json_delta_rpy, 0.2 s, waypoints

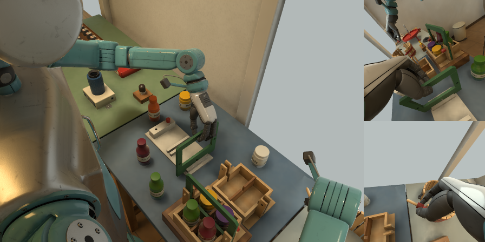R 552 -263 203, 0 42 -91, 88 -43 -19, 3, tips 15 34 124, 16 59 125, 7 45 63. L 430 72 159, -20 -5 -98, -22 97 0, 12, tips 15 -34 124, 21 -61 125, 4 -61 126. Base. Camera 125 -383 831, 32 58 -75, 89 -47 1

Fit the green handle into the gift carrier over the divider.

{"right": {"grip": 0.00, "thumb": {"thumb_x": 2.0, "thumb_y": 9.0, "thumb_z": -3.0}, "index": {"index_x": 1.4, "index_y": -8.5, "index_z": -2.8}, "middle": {"middle_x": 0.0, "middle_y": 0.1, "middle_z": 0.0}}, "left": {"position": {"x": 0.1, "y": 0.1, "z": 0.2}, "grip": 0.08, "thumb": {"thumb_x": 0.0, "thumb_y": -1.0, "thumb_z": 0.0}, "index": {"index_x": 0.0, "index_y": 1.0, "index_z": 0.0}, "middle": {"middle_x": 0.0, "middle_y": 2.0, "middle_z": 0.0}}, "base": {"forward": -0.3, "left": 0.2, "turn_left": 0.0}}
